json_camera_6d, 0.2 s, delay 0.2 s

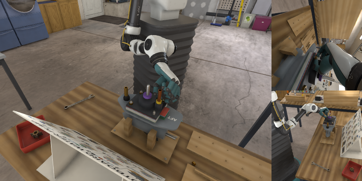R 95 42 543, -38 92 -7, 85 32 -41, 2, tips 17 34 107, 18 59 109, 7 43 74, -10 41 66, -21 39 60. Base. Camera 562, 1 -79 -61
{"arm": {"position": [0.095, 0.042, 0.543], "rotation": [0.360, 0.218, 0.907, 0.851, 0.323, -0.415], "gripper": 0.002, "thumb": [0.017, 0.034, 0.107], "index": [0.018, 0.059, 0.109], "middle": [0.007, 0.043, 0.074], "ring": [-0.010, 0.041, 0.066], "little": [-0.021, 0.039, 0.060]}, "base": [0.000, 0.000, 0.000]}

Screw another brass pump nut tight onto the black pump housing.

{"arm": {"position": [0.091, 0.042, 0.545], "rotation": [0.573, 0.341, 0.746, 0.550, 0.514, -0.658], "gripper": 0.000, "thumb": [0.018, 0.042, 0.102], "index": [0.020, 0.049, 0.103], "middle": [0.007, 0.043, 0.071], "ring": [-0.010, 0.041, 0.063], "little": [-0.021, 0.039, 0.056]}, "base": [0.000, 0.000, 0.000]}
